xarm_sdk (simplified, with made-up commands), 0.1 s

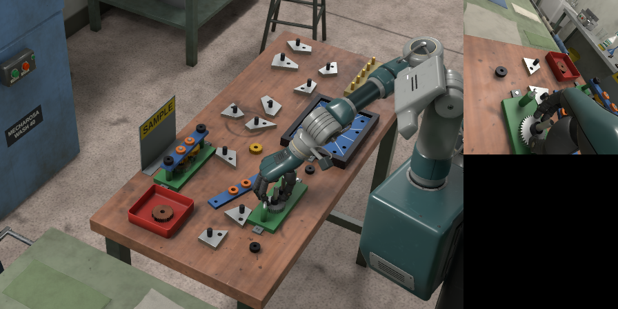R 419 -23 44, -2 0 -100, 61 79 -1, 28, tips 15 25 124, 24 68 125, 6 68 125, -10 40 60, -22 41 54. Base. Camera -361 1112 1347, 48 -59 -65, -76 -65 3
arm.set_servo_cartesian([418.6, -22.7, 44.1, -179.6, -0.9, 142.6])
arm.set_gripper_position(247)
arm.move_thumb(14.5, 25.2, 124.4)
arm.move_index(24.2, 68.2, 125.5)
arm.move_middle(6.1, 68.0, 124.7)
arm.move_ring(-10.0, 39.9, 60.4)
arm.move_little(-22.0, 40.7, 54.1)
base.move(0.0, 0.0, 0.0)

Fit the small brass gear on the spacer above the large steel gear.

arm.set_servo_cartesian([418.3, -23.2, 48.7, -179.6, -0.9, 142.6])
arm.set_gripper_position(251)
arm.move_thumb(14.6, 24.8, 124.4)
arm.move_index(24.2, 68.0, 125.5)
arm.move_middle(6.1, 67.7, 124.7)
arm.move_ring(-10.0, 40.2, 62.2)
arm.move_little(-20.9, 39.0, 58.2)
